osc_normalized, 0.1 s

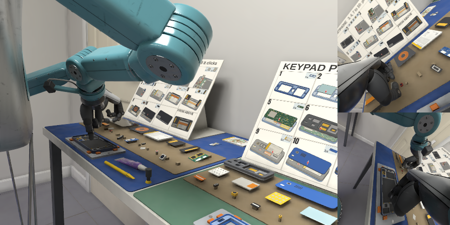R 307 8 41, 0 -1 -100, 57 82 -1, 0, tips 21 44 80, 17 47 124, 6 44 74. L 441 167 27, 2 0 -100, -99 -11 -1, 3, tips 17 -34 106, 18 -60 108, 6 -43 74. Base. Camera 24 -680 252, 61 77 -19, 78 -62 4

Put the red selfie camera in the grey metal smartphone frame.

[0.000, 0.000, 0.000, 0.000, 0.000, 0.000, 1.00, 0.000, 0.000, 0.000, 0.000, 0.000, 0.000, 0.000, 0.000, 0.000, -0.002, 0.002, -0.047, 0.005, 0.005, -0.014, 0.93, 0.000, 0.000, 0.000, 0.000, 0.000, 0.000, 0.000, 0.000, 0.000, 0.000, 0.000, 0.000]
